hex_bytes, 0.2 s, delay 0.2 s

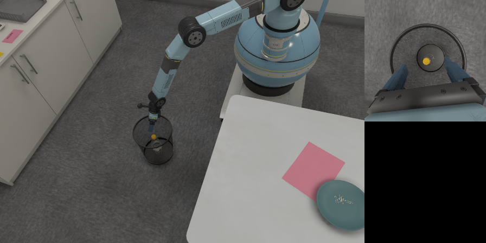R -326 1452 1015, -33 94 -12, -8 10 99, 94. Camera 1797, -7 82 57, 100 8 0

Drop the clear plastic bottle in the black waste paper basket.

8507DE637800800800010
